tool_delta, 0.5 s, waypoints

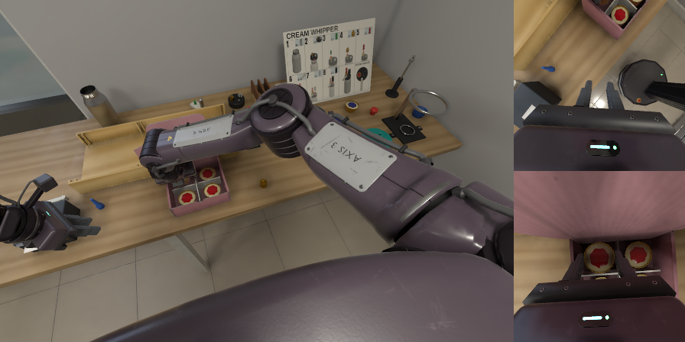R -249 641 410, -15 88 44, 94 0 33, 57. L -403 535 196, 23 92 31, 80 0 -59, 27. Base. Head -18 56. Camera 1567, 0 83 56, 100 0 0

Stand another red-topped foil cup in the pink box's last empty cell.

R486500526501500500504 L500500500500500500500 B500500500
